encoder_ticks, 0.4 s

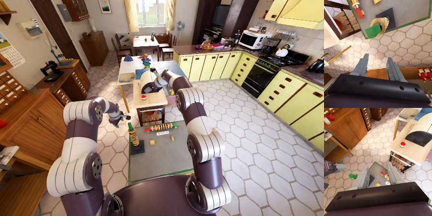R joints -3 38 17 51 -138 -45 -65, 693 -49 635, 51 50 -70, 71 -71 0, 50. L joints -1 34 23 80 -12 29 70, 572 204 448, 26 9 -96, -84 52 -18, 52. Torso joints 981. Base. Camera 25 -16 1100, 69 -14 -71, -19 -98 0
2013,2477,2240,2634,483,1538,1309,50,2039,2429,2305,2962,1915,2377,2842,52,981,0,0,2048

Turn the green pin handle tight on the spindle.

2013,2477,2239,2634,483,1538,1309,50,2026,2435,2269,2943,2032,2572,3064,52,981,0,0,2048
